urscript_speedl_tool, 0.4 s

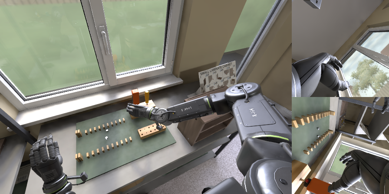R -53 518 473, -24 44 86, -97 -9 -22, 70, tips 13 -2 105, 18 81 106, 4 81 105, -10 81 102, -24 82 89. L -323 400 212, -42 -21 89, -16 98 16, 40, tips 13 -13 105, 18 -66 105, 3 -66 105, -10 -67 102, -23 -68 91. Base. Head -24 42. Camera 1478, 0 67 74, 100 0 0

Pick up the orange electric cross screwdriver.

speedl(in_tool([0.026, -0.048, 0.155, -0.14, -0.27, -0.21]), a=5) # right
rq_move(33) # right
set_thumb([0.000, 0.000, 0.000]) # right
set_index([0.000, 0.000, 0.000]) # right
set_middle([0.000, 0.000, 0.000]) # right
set_ring([0.000, 0.000, 0.000]) # right
set_little([0.000, 0.000, 0.000]) # right
speedl(in_tool([0.000, 0.000, 0.000, 0.00, 0.00, 0.00]), a=5) # left
rq_move(128) # left
set_thumb([0.000, 0.000, 0.000]) # left
set_index([0.000, 0.000, 0.000]) # left
set_middle([0.000, 0.000, 0.000]) # left
set_ring([0.000, 0.000, 0.000]) # left
set_little([0.000, 0.000, 0.000]) # left
set_base([0.000, 0.000, 0.000])
set_head([0.00, 0.00])
